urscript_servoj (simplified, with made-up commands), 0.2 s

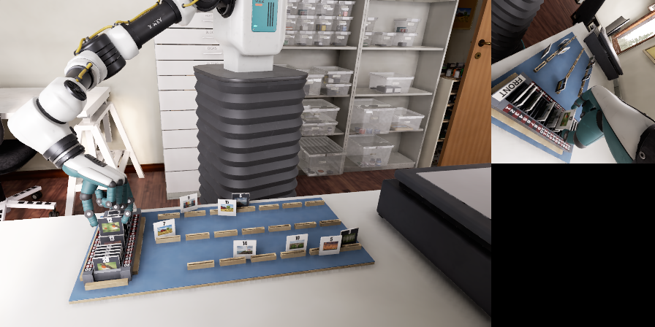R joints 2 60 75 99 -72 -101, 382 -520 94, 25 -7 -97, 27 96 0, 28, tips 15 17 124, 15 74 125, 7 44 68, -10 41 61, -22 40 55. Torso joints 388. Base. Camera 999 -535 460, -82 42 -39, 45 89 2
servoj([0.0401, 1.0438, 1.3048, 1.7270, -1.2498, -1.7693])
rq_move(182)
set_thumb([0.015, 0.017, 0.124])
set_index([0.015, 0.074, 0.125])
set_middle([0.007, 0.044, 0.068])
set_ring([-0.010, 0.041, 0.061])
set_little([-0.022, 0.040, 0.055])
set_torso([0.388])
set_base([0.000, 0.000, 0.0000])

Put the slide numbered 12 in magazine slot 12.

servoj([0.0750, 0.9887, 1.2476, 1.6766, -1.2670, -1.8074])
rq_move(222)
set_thumb([0.015, 0.022, 0.124])
set_index([0.016, 0.069, 0.125])
set_ring([-0.011, 0.041, 0.060])
set_little([-0.021, 0.040, 0.055])
set_base([0.000, 0.000, 0.0001])
